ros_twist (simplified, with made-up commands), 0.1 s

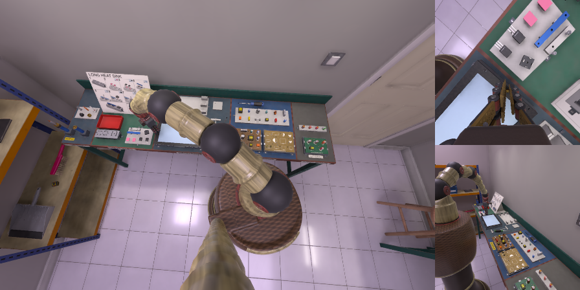R 626 447 38, 0 0 -100, 90 43 0, 7. Base. Camera 35 184 1053, 34 -10 -93, -27 -96 1

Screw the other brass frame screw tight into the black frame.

twist: {linear: {x: 0.021, y: 0.004, z: -0.001}, angular: {x: 0.07, y: -0.03, z: -2.22}}
gripper: {position: 0.000}
cmd_vel: {linear: {x: 0.000, y: 0.000}, angular: {z: 0.00}}
